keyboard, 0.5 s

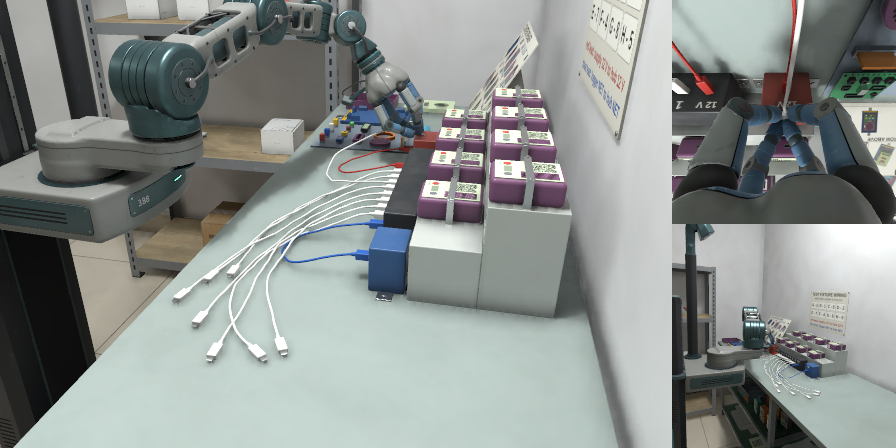R 174 383 1293, 57 81 -14, 73 -42 54, 5, tips 0 -17 156, 18 0 157, 0 7 158, -10 0 159. Base. Camera 1276, 0 44 90, 100 1 0

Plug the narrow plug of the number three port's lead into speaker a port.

> a11 r5 w3 x5 thumb 0 -1 1
